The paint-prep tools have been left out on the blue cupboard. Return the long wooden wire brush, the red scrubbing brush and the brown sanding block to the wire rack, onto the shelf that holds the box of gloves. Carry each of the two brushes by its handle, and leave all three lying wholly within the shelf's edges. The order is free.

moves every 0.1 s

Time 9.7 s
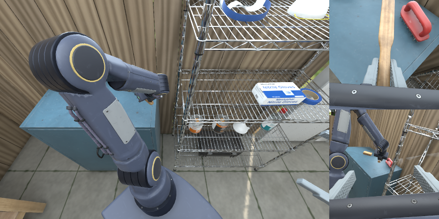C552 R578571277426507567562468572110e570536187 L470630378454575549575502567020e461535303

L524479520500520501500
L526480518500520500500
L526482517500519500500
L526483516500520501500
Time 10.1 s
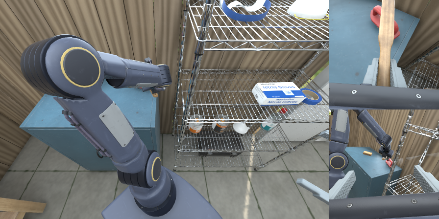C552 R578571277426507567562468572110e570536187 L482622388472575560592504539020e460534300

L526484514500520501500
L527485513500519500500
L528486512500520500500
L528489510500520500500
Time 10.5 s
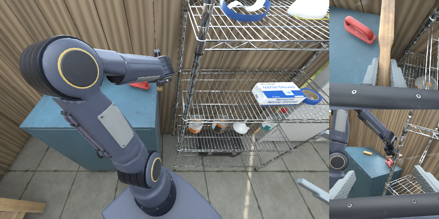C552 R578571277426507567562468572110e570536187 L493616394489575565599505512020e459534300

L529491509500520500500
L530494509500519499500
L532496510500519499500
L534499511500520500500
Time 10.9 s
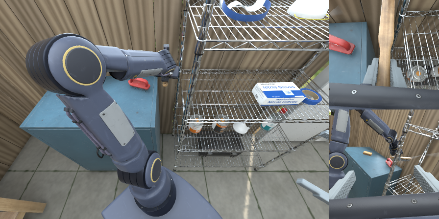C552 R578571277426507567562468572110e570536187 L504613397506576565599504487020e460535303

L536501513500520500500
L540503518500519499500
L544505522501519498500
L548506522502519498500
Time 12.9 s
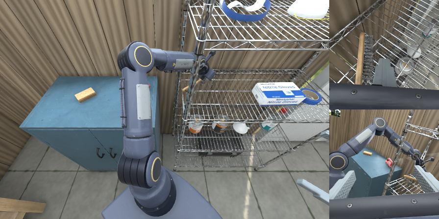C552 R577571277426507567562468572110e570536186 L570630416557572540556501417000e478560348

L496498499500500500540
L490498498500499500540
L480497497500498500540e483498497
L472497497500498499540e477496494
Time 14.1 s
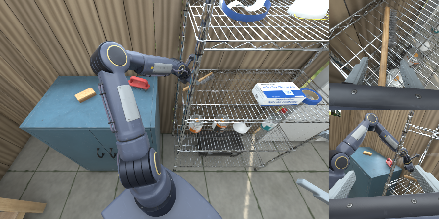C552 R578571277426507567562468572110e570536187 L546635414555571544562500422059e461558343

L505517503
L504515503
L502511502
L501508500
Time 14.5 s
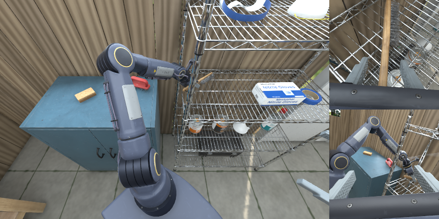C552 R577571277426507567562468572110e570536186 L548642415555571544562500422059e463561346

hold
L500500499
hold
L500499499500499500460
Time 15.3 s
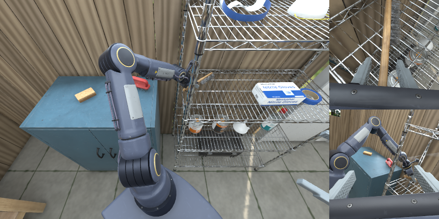C552 R577571277426507567562468572110e570536186 L548643415555571544562500422045e464561346

L499499499500500500460
L499499499500500500469
hold
hold
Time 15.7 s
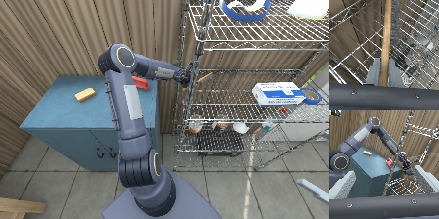C552 R577571277426507567562468572110e570536186 L548643415555571544562500422014e464561346

L500499499
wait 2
L500497499
L500493499
L500487499
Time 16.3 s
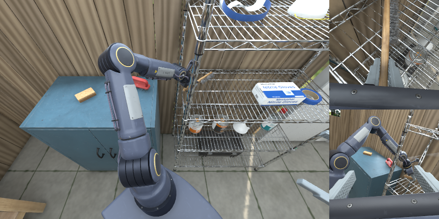C552 R577571277426507567562468572110e570536186 L548642415555571544562500422013e464560346

L500482499
L499482499500500499500
L499485499
L499490499
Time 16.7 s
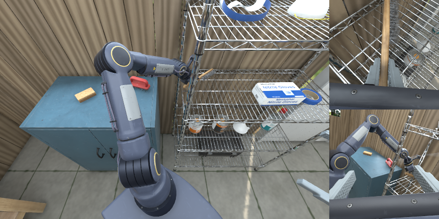C552 R577571277426507567562468572110e570536186 L548635415555571544562500422013e462559344

hold
hold
hold
L505498499
L511497498501502500500
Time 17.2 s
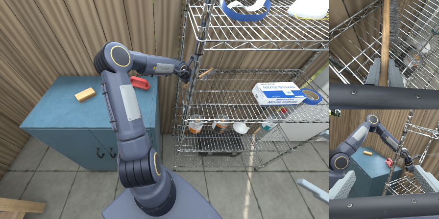C552 R578571277426507567562468572110e570536186 L549635415555571544562500422013e463559344

L521497498501503500500
L529498498500504499500
L537499497500505499500
L541500497501506500500
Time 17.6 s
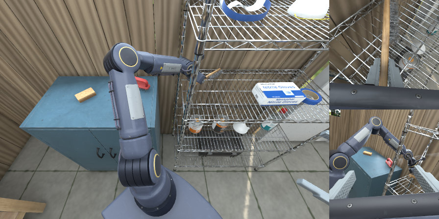C552 R577571277426507567562468572110e570536186 L558635415557571541559500419013e468561348

L543503497501506500500
L540507497500505499500
L530510498500504499500
L521512498501503499500
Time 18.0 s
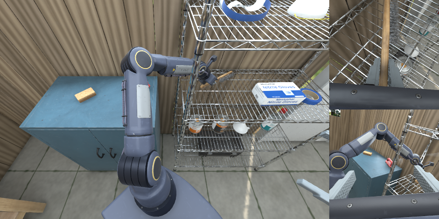C552 R577571277426507567562468572110e570536186 L575637414560571537552500415013e478568354

L511511498501502499500
L505509498
L502506499
L500504499500500500500
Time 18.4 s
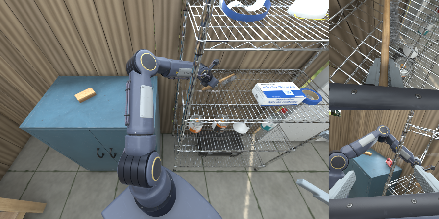C552 R577571277426507567562468572110e570536186 L579642414562570536550500413013e481571355

L499502499
L499500499
hold
hold
L500499499500500500528
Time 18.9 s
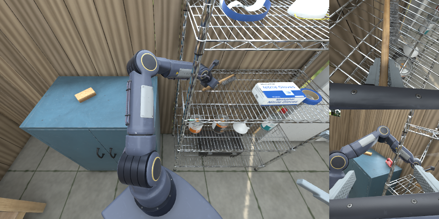C552 R577571277426507567562468572110e570536186 L579643414561571536550500413013e481571356

hold
hold
hold
hold
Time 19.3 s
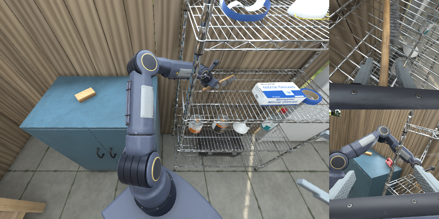C552 R577571277426507567562468572110e570536186 L579643414561571535550500413041e482571356

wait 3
L497494498
L496488497
L494481496
L492476495
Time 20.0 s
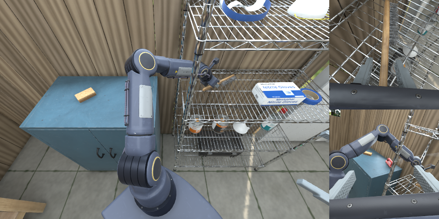C552 R577571277426507567562468572110e570536186 L578639413561571535550500413041e480569354

L487471494500500499500e486485489
L480469495500500498540e480484487
L467476500501500497540
L454487506501499497540
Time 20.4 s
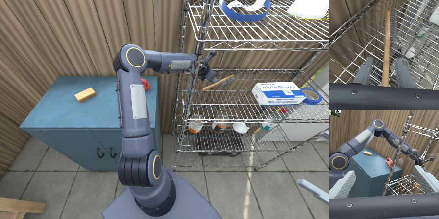C552 R577571277426507567562468572110e570536186 L570628412563569536550499414041e471563349

L446497509500498497540e453506493
L443501510500498498540e452511493
L442504510501498499540e452515492
L444505509501498499533
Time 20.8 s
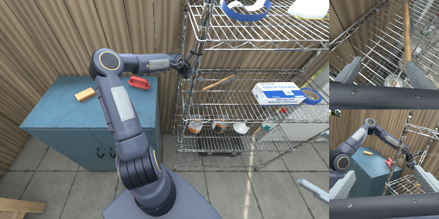C552 R578571277426507567562468572110e570536186 L547628416564567539553499415091e451566346

L444505508500497500500
L443505507500497500500e461515486
L443504506501497501500e461517484
L442503506501497501500e465514482
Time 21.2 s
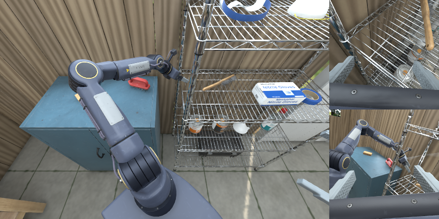C552 R578571277426507567562468572110e570536187 L523630420562567542556499417110e435572339

L443501505501497501500
L443500504500497501500
L442500503500497502500e471517480
L441499503500497502500
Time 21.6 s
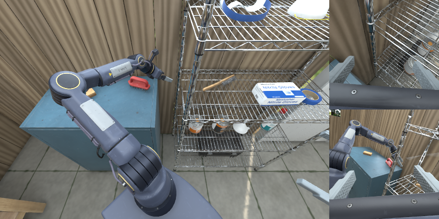C552 R578571277426507567562468572110e570536187 L502631422559567544559501420110e422577331

L440498503501497502500
L441497501501497502500
L442497500501497502500
L443498499500497502500
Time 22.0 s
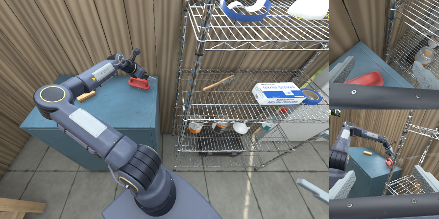C552 R578571277426507567562468572110e570536187 L475630423555568548563504423110e414582322

L442499498500496501500
L443500498501496501500
L443500497501496502500e487517485
L443502496500496502500
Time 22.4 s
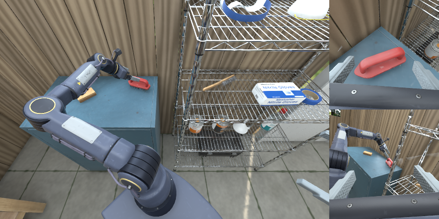C552 R578571277426507567562468572110e570536187 L450630422551569551567506426110e408588315

L443503495500496501500
L443503495500496501500
L444504493500496501500
L444504492500495501500
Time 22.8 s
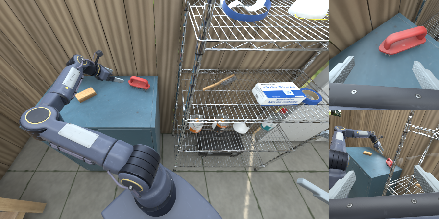C552 R578571277426507567562468572110e570536187 L426631420547570554571506430110e404593311

L444505490500495501500
L443505488500495500500
L444506486500495500500
L445507484499494500500
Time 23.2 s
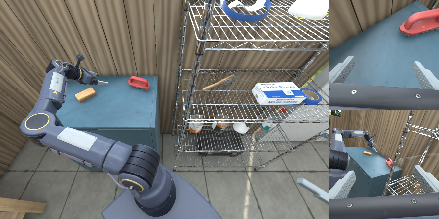C552 R578571277426507567562468572110e571536187 L405633417543570557575506435110e403598308

L448509482499494499500
L450511481499494498500
L457513481499494498500
L466514483500495499500
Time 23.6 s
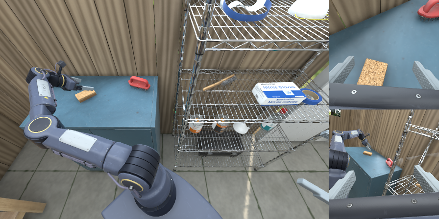C552 R578571277426507567562468572110e571536187 L382639408540570560581503442110e402603308

L477513488500497499500
L486511493500498499500
L495507498
hold
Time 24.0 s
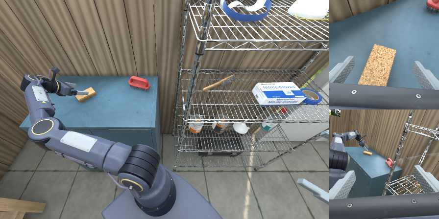C552 R578571277426507567562468572110e571536187 L375644405539569561583502445110e402607309

hold
hold
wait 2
L502498499
hold
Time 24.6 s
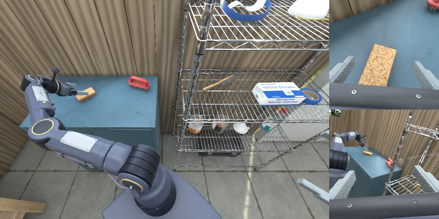C552 R578571277426507567562468572110e571536187 L375644405539569561583502445110e402607309

hold
hold
L500505503500499500500
L499512506
L500520510500499499500
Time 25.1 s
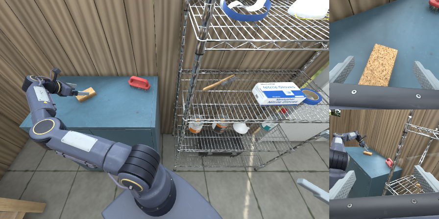C552 R578571277426507567562468572110e571536187 L374646407538569561584502445110e402608310

L502523511500499499500
L503523510
L504519507
L504515505
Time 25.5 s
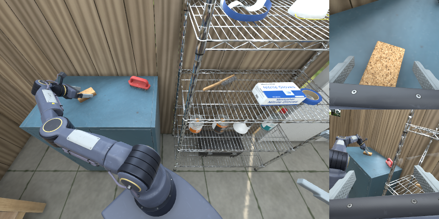C552 R578571277426507567562468572110e571536187 L375655411538569562584501446110e403613315

L503511503
hold
hold
hold
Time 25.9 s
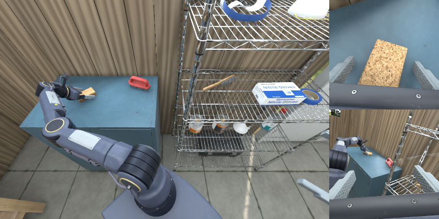C552 R578571277426507567562468572110e571536187 L376658412538569562584501446110e404615315

L501499499500500500460
L501499499500500500460
L501499499500500500460
hold
L500499499501500500460
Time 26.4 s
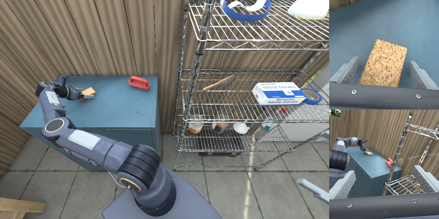C552 R578571277426507567562468572110e571536187 L376658412538569561584501446093e403615315

L500499499501500500460
L501499499500500500460
L501499500500500500460
L501499500500500500460
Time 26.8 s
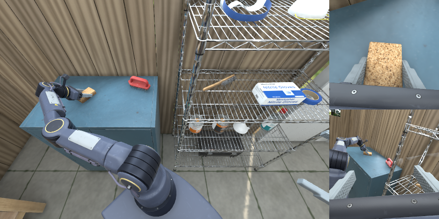C552 R578571277426507567562468572110e571536187 L376658412538568562584501446061e403615315

L501499499500500500490
L501496499500500501490
L501490499500499501490
L502481497
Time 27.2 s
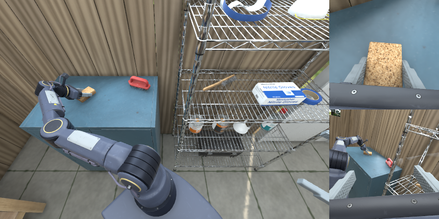C552 R578571277426507567562468572110e571536187 L376656412537569562585502447061e403614314

L503473494
L505471493500501499500
L506474494
L506483496
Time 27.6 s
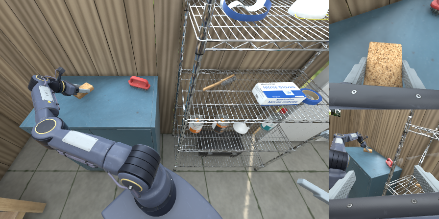C552 R578571277426507567562468572110e571536187 L378646409538569562584501446061e402609311

hold
L502498499
hold
hold
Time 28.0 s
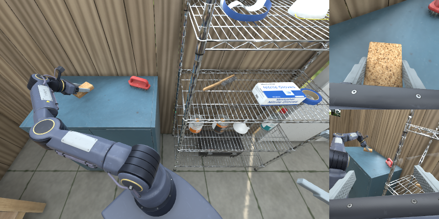C552 R578571277426507567562468572110e571536187 L379645409538569562584501446061e402607309

L506495502500501501500
L513492506e500491503
L523488512500502501500
L531484515500503500500
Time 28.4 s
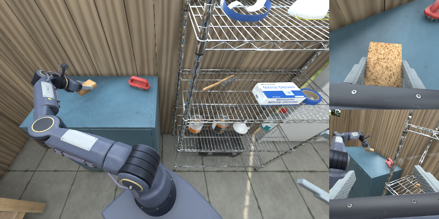C552 R578571277426507567562468572110e571536187 L385642413539569561583502444061e402605310

L540480518500505500500
L547478519501506501500
L551478519501506501500
L552478517500506500500
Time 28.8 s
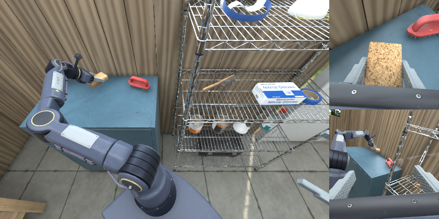C552 R578571277426507567562468572110e571536187 L402634420543569558579503438061e404599313

L553480515500506500500
L556481514500506500500
L557485512500506500500
L558488511499507499500
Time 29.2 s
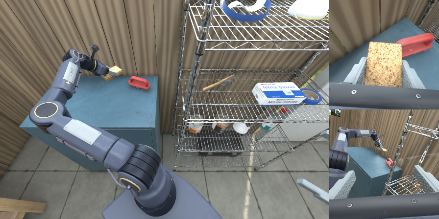C552 R578571277426507567562468572110e571536187 L425627426547570554573503432061e407594317

L557491509499507499500
L559492508499507499500e512489516
L558494506500506500500
L558495505500506500500
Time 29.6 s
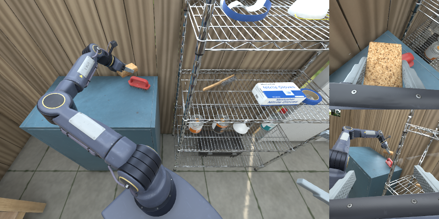C552 R578571277426507567562468572110e570536187 L451624430553570548566501424061e412590324

L559496504499507500500
L558497503499507500500
L560497502500507499500
L559498500500506499500
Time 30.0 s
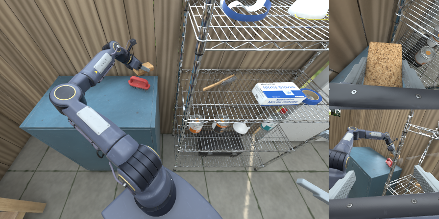C552 R578571277426507567562468572110e570536187 L473624432558570542559500419061e418588332

L559498499500506500500
L558498498500506500500
L559499498500506500500
L558499497500506500500
